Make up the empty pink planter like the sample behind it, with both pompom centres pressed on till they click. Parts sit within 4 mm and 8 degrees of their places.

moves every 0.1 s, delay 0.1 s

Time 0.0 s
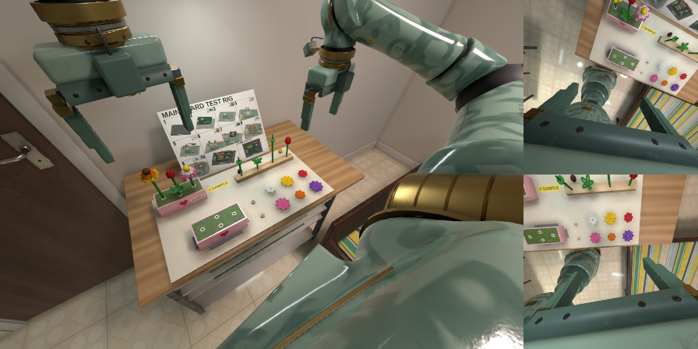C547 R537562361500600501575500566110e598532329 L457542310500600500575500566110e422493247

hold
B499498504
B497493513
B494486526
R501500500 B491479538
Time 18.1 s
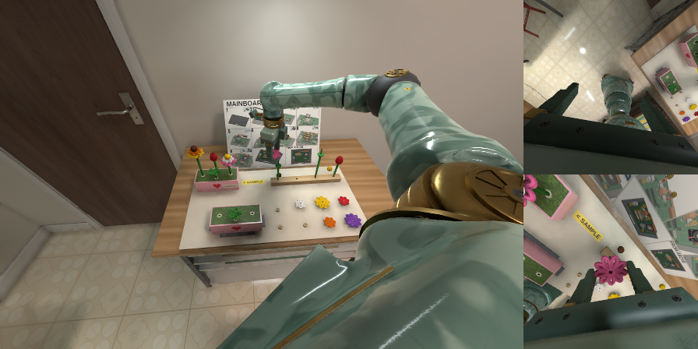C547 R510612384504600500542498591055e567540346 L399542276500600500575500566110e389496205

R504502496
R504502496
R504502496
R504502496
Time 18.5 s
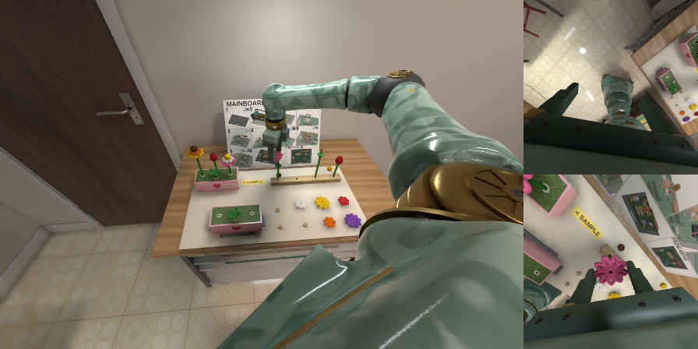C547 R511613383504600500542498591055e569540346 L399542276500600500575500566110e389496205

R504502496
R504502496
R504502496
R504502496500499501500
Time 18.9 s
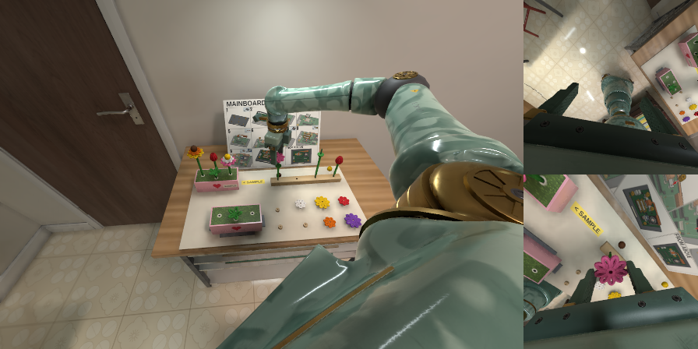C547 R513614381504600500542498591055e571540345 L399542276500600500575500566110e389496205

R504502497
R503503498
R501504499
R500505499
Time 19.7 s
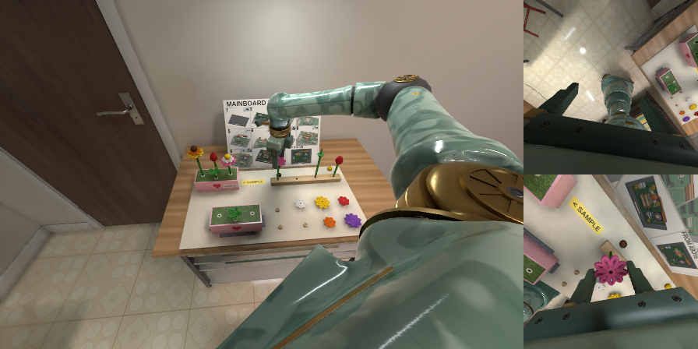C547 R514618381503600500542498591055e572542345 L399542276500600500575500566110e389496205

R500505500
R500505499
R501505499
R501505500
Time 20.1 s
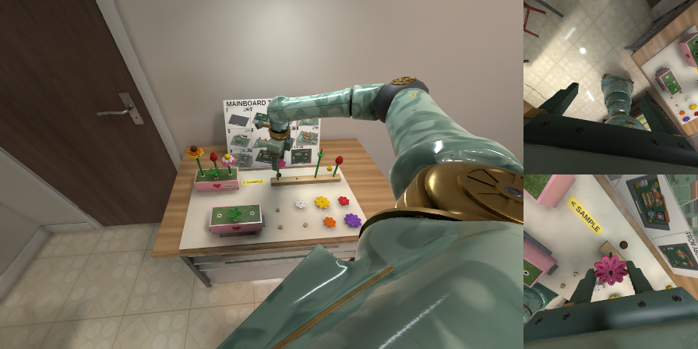C547 R514621380503600500542498591055e572543345 L399542276500600500575500566110e389496205

R500504500
hold
hold
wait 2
R501500500500500500518
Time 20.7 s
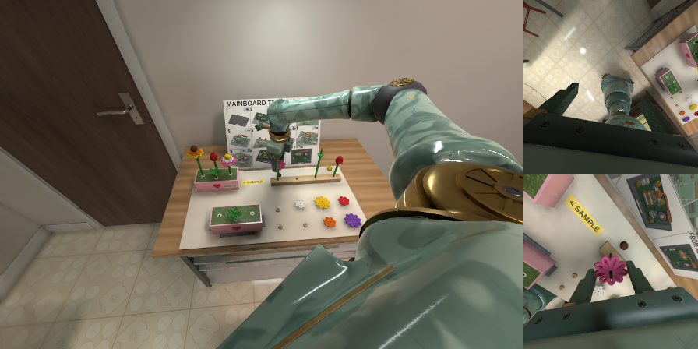C547 R514622381503600500542498591055e571543345 L399542276500600500575500566110e389496205

hold
R500500499
hold
R501496499
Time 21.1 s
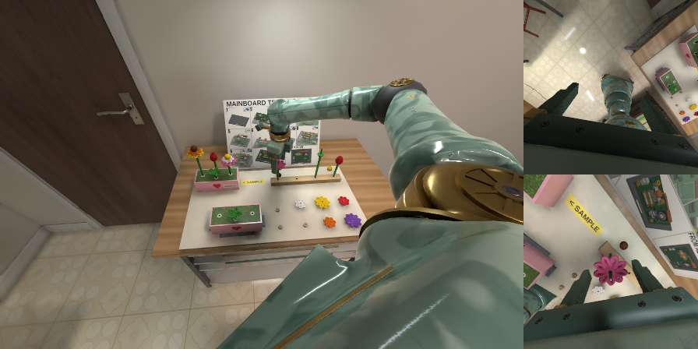C547 R514622381503600500542498591073e571543345 L399542276500600500575500566110e389496205

R503484498500501500500
R508478495500502500481
R519486485500503501500
R529499476499504501500
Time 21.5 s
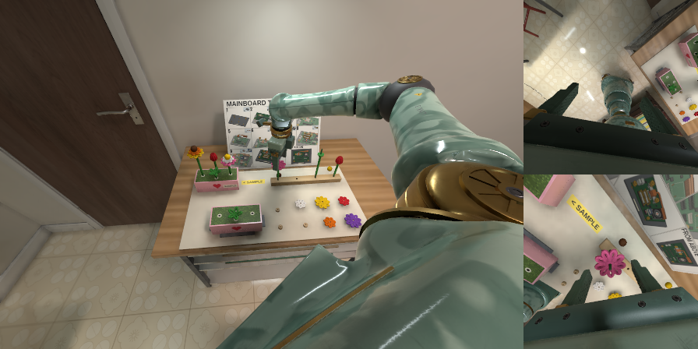C547 R517616379503600501543498590054e578541342 L399542276500600500575500566110e389496205

R530509471499504501500
R527515469500504501500
R522519468500504501500
R518522468500504501500
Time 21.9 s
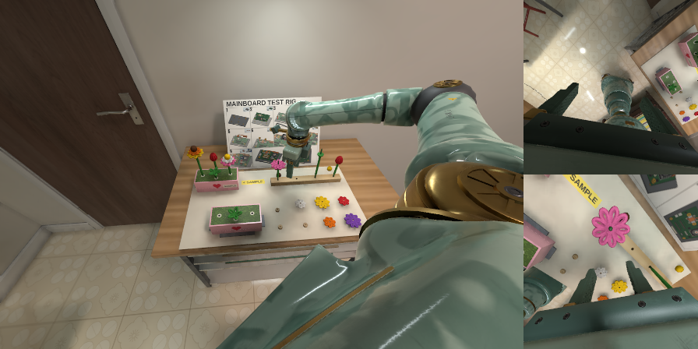C547 R529620366501600500549499587054e591542334 L399542276500600500575500566110e389496205

R514526469499504501500
R511529473499504501500
R506529481500503500500
R503526490500502500500
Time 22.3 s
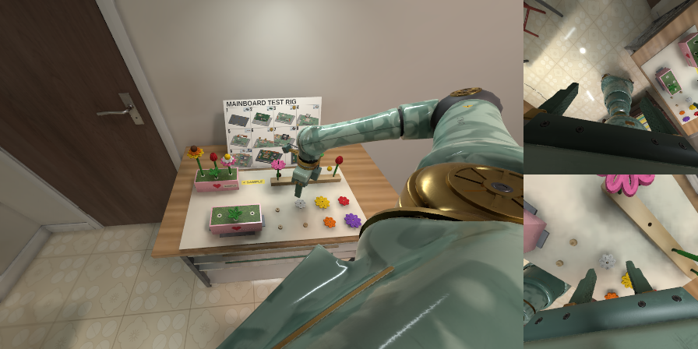C547 R535631355500600500554500584054e595543332 L399542276500600500575500566110e389496205

R501519496
R501512499
R500507499
hold
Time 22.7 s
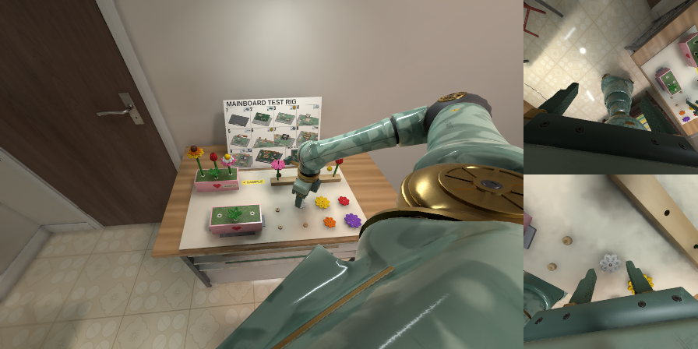C547 R535640352500600500555500583054e593545333 L399542276500600500575500566110e389496205

R500500500
hold
hold
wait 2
R500506500
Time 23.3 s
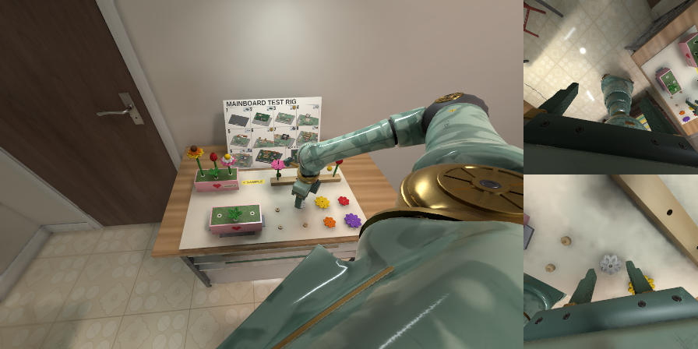C547 R535641352500600500555500583054e593545333 L399542276500600500575500566110e389496205

R501512500500501501500
R501512500
R500507499e495499504
R500503499e496499503
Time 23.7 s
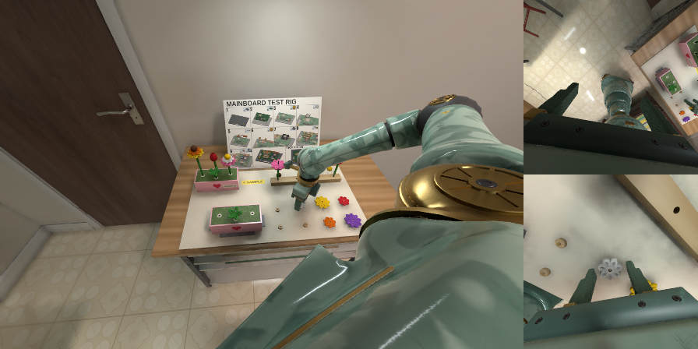C547 R535645352499600499556501583054e591546334 L399542276500600500575500566110e389496205

hold
R501500500
hold
R500499500501500500482
hold
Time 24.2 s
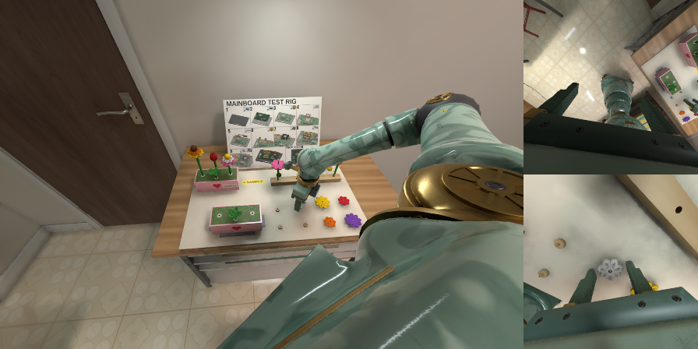C547 R535645352499600500556501583054e591546334 L399542276500600500575500566110e389496205

hold
hold
R500495499
R500487500500500500494
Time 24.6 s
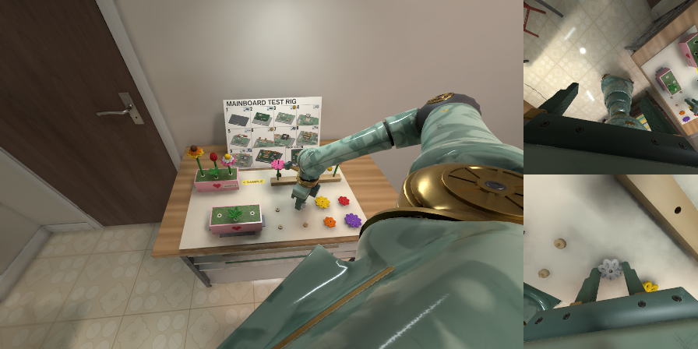C547 R535645352499600501556500583041e591546334 L399542276500600500575500566110e389496205

R497475503
R493465509
R488461515499500499500
R484463521
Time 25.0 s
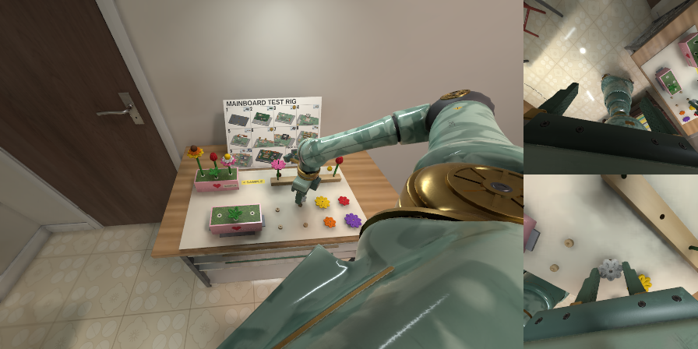C547 R534635354499600501556500583041e594544333 L399542276500600500575500566110e389496205

R481466525500500498500
R479468527
R478470528
R478472530501500499500
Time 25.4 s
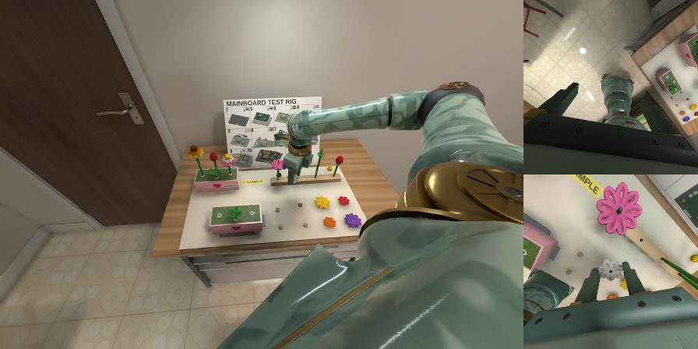C547 R525618366501600500556499583041e586541338 L399542276500600500575500566110e389496205

R477474531e471490516
R476476532501499499500
R478484529501499499500
R483497522
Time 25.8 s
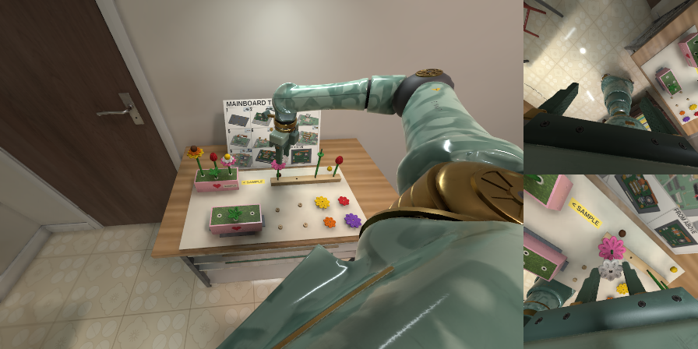C547 R514607380503600501555498583041e573538344 L399542276500600500575500566110e389496205

R489507514501500499500
R496511506
R500509501
R501505499
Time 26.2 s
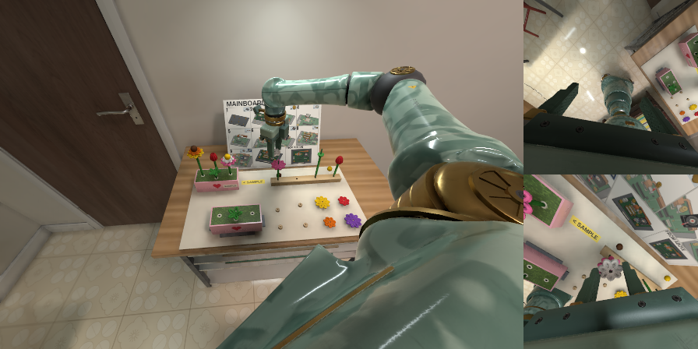C547 R511610385504600501555497583041e568539346 L399542276500600500575500566110e389496205

R501502500
hold
R500500499
hold
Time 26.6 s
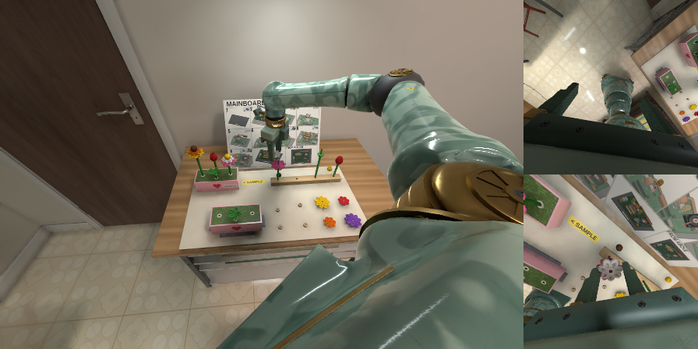C547 R511611385504600501555497583041e568539346 L399542276500600500575500566110e389496205

hold
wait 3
R502500498
R503501496
R503502495
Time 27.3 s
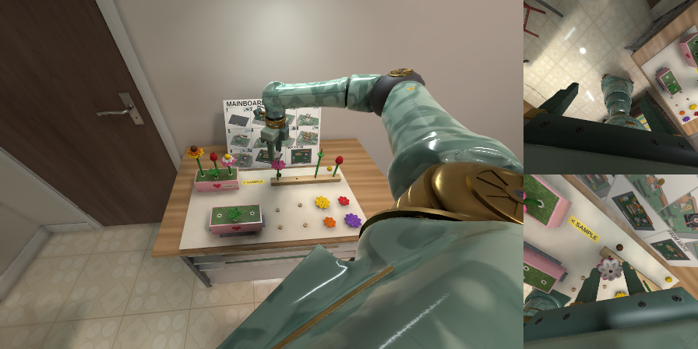C547 R511612384504600501555497583041e569539346 L399542276500600500575500566110e389496205

R504502495499500500500
R504502496
R503502496
R503502495
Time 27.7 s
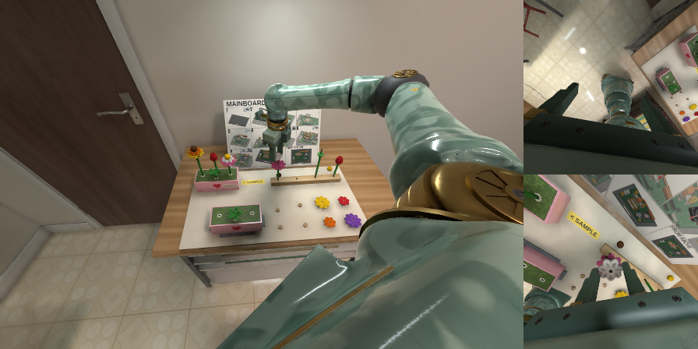C547 R512613383504600501555497583041e571540345 L399542276500600500575500566110e389496205

R504502495500501499500
R504501496
R503502497
R501504498
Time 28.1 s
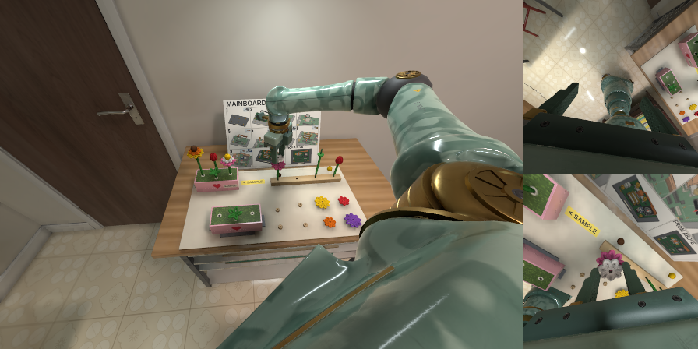C547 R514614381505600500556497583041e572540345 L399542276500600500575500566110e389496205

R500505499
R500505500
R501505500
R501505500
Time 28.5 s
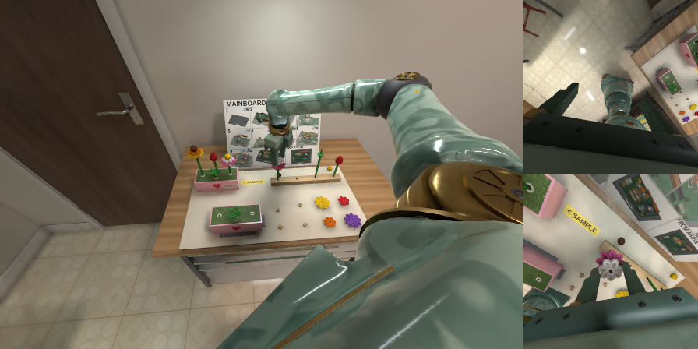C547 R514616381505600500556497583041e572541345 L399542276500600500575500566110e389496205

R501505500
R500505499
R500505499
hold
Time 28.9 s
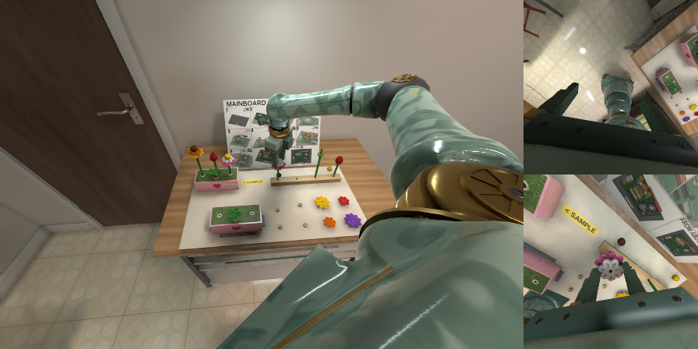C547 R514619380505600500556497583041e571542345 L399542276500600500575500566110e389496205

hold
hold
R500500500500500500518
hold
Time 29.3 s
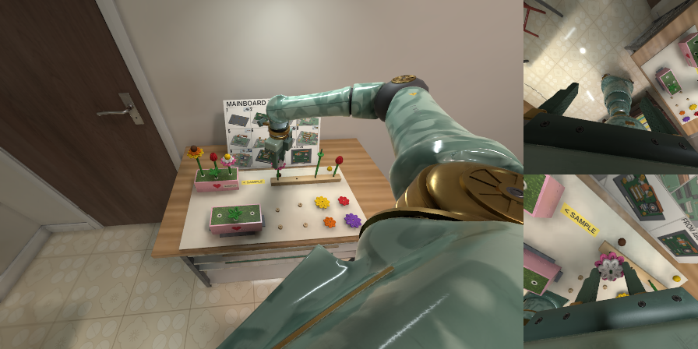C547 R514619380505600500556497583041e571542345 L399542276500600500575500566110e389496205

hold
hold
R502493498500499500500
R505482496
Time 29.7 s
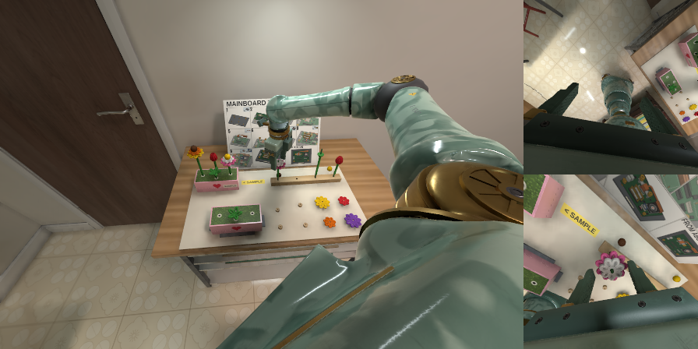C547 R514618380505600500555497583059e572542345 L399542276500600500575500566110e389496205

R515481491500498501510
R528491482499497501500
R536502477499497501500
R538509476500497501500
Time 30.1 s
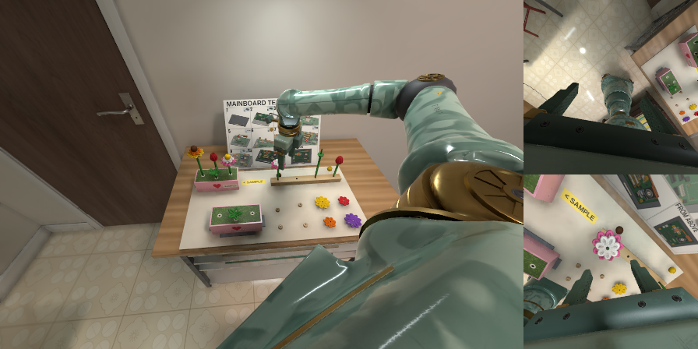C547 R523613375504600500553498585069e580540341 L399542276500600500575499566110e389496205

R537513476499497501500
R537515476499497501500
R536517476499497501500
R536519477499496501500
